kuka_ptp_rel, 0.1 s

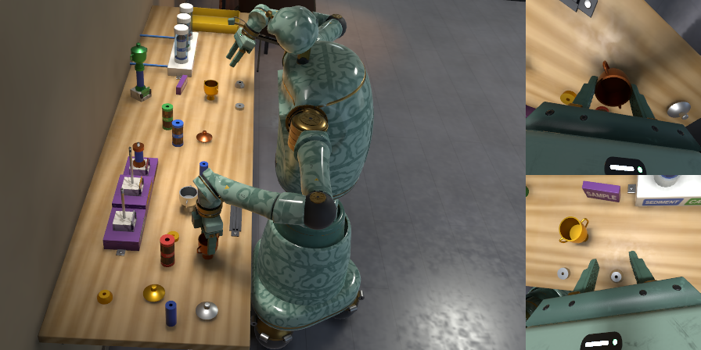R joints 109 125 -94 129 -106 74 -33, 340 -497 117, 49 13 -86, 26 -97 0, 54. L joints 104 96 -99 124 117 -101 78, 363 450 55, 0 1 -100, -33 94 1, 55. Torso joints 225. Base. Camera 314 1604 1259, -6 -77 -63, -100 0 9

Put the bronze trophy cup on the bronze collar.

R: PTP_REL {A1 0.01, A2 0.02, A3 -0.03, A4 -0.05, A5 0.04, A6 -0.02, A7 -0.07}
L: PTP_REL {A1 0.71, A2 0.02, A3 2.59, A4 0.57, A5 3.50, A6 -3.80, A7 2.19}
L: GRIP(45.6)
